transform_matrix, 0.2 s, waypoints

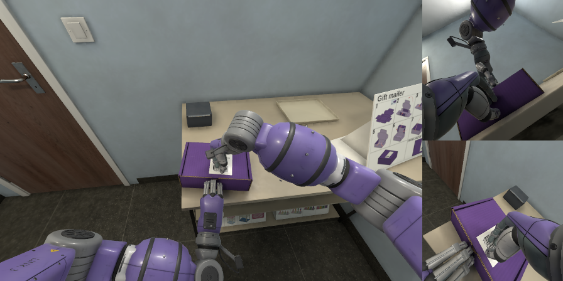R 467 5 910, -16 -8 -98, 87 46 -18, 13, tips 15 33 124, 21 60 125, 4 61 125, -12 61 122. L 411 11 857, 88 1 -47, -47 -1 -88, 17, tips 15 -30 125, 21 -62 125, 4 -63 125, -12 -64 122. Base. Camera 147 7 1359, 70 6 -72, 9 -100 0
right matrix: -0.468 0.869 -0.160 0.467 0.884 0.461 -0.082 0.005 0.003 -0.180 -0.984 0.910; gripper: 0.013; thumb: 0.015 0.033 0.124; index: 0.021 0.060 0.125; middle: 0.004 0.061 0.125; ring: -0.012 0.061 0.122
left matrix: 0.015 -0.467 0.884 0.411 -1.000 -0.012 0.011 0.011 0.005 -0.884 -0.468 0.857; gripper: 0.017; thumb: 0.015 -0.030 0.125; index: 0.021 -0.062 0.125; middle: 0.004 -0.063 0.125; ring: -0.012 -0.064 0.122
base: 0.000 0.000 0.000

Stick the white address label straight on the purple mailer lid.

right matrix: -0.440 0.877 -0.191 0.444 0.898 0.430 -0.094 0.004 -0.001 -0.213 -0.977 0.904; gripper: 0.014; thumb: 0.015 0.032 0.124; index: 0.021 0.062 0.126; middle: 0.004 0.062 0.126
left matrix: 0.017 -0.468 0.884 0.416 -1.000 -0.013 0.013 0.012 0.005 -0.884 -0.468 0.857; gripper: 0.021; index: 0.021 -0.067 0.126; middle: 0.004 -0.066 0.126; ring: -0.012 -0.063 0.121
